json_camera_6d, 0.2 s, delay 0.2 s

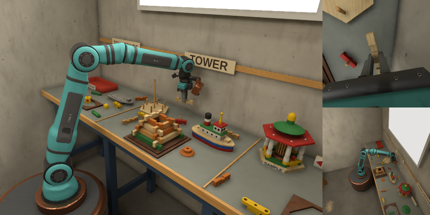R 143 -50 1453, 3 87 50, 52 -44 73, 15. Base. Camera 636, 4 -92 -40
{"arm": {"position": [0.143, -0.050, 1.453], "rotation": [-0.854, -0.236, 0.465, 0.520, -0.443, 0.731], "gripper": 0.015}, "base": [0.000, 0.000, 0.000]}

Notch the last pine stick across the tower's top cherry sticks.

{"arm": {"position": [0.125, -0.071, 1.398], "rotation": [-0.932, -0.157, 0.326, 0.361, -0.457, 0.813], "gripper": 0.000}, "base": [0.000, 0.000, 0.000]}
